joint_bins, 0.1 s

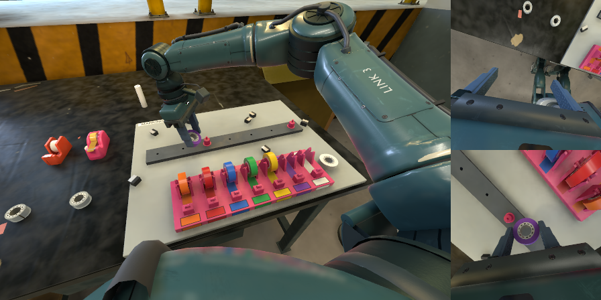R joints 107 13 -112 75 111 -91 1, 503 -87 90, -11 -19 -98, -82 58 -2, 50. L joints 12 127 19 114 -43 100 -150, 289 337 312, 0 0 -100, 0 -100 0, 110. Torso joints 267. Base. Head -22 45. Camera 105 -30 418, 66 -26 -70, -37 -93 0

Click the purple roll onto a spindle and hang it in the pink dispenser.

131 129 126 136 114 128 106 94 128 128 128 128 128 128 128 255 128 128 128 128 128 128
